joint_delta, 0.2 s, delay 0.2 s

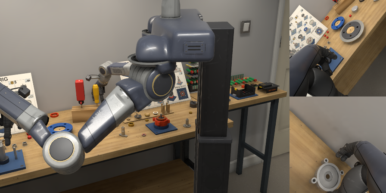R joints 75 57 -65 44 39 -50 20, 457 -682 53, -4 5 -100, 63 -77 -6, 80, tips 15 -1 125, 23 94 125, 6 94 126, -10 40 66, -22 39 59. L joints 36 66 -50 74 84 -97 -53, 534 166 274, 0 0 -100, -14 99 0, 66, tips 15 8 124, 18 -103 125, 5 -43 81, -10 -40 66, -21 -39 59. Torso joints 670. Base. Camera 27 1054 743, 8 -93 -36, -100 -8 -2

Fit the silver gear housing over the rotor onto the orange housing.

R499498500498499503500499t501500500i500500500m500500500r500500499l500500500 L500500500500500500500502t500498499i497501500m501500493l500500500 B500500500
